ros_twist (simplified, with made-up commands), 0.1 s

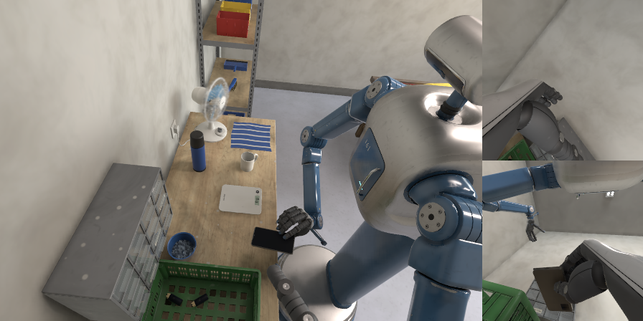R 366 85 1057, 78 62 7, -5 -4 100, 5, tips 22 53 176, 31 79 179, 6 80 178, -17 70 172, -39 76 155. L 556 511 1636, 74 -65 -18, -66 -75 5, 136, tips 21 15 175, 30 -148 177, 6 -149 178, -18 -150 173, -40 -147 146. Camera 571 586 2041, 1 -67 -74, -100 -8 6

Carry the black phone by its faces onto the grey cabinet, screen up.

right_twist: {linear: {x: 0.074, y: 0.027, z: 0.221}, angular: {x: -0.03, y: -0.02, z: -0.21}}
right_gripper: {position: 0.000}
right_thumb: {thumb_x: 0.000, thumb_y: 0.000, thumb_z: 0.000}
right_index: {index_x: 0.000, index_y: 0.000, index_z: 0.000}
right_middle: {middle_x: 0.000, middle_y: 0.000, middle_z: 0.000}
right_ring: {ring_x: 0.000, ring_y: 0.000, ring_z: 0.000}
right_little: {little_x: 0.000, little_y: 0.000, little_z: 0.000}
left_twist: {linear: {x: 0.000, y: 0.000, z: 0.000}, angular: {x: 0.00, y: 0.00, z: 0.00}}
left_gripper: {position: 0.136}
left_thumb: {thumb_x: 0.000, thumb_y: 0.000, thumb_z: 0.000}
left_index: {index_x: 0.000, index_y: 0.000, index_z: 0.000}
left_middle: {middle_x: 0.000, middle_y: 0.000, middle_z: 0.000}
left_ring: {ring_x: 0.000, ring_y: 0.000, ring_z: 0.000}
left_little: {little_x: 0.000, little_y: 0.000, little_z: 0.000}
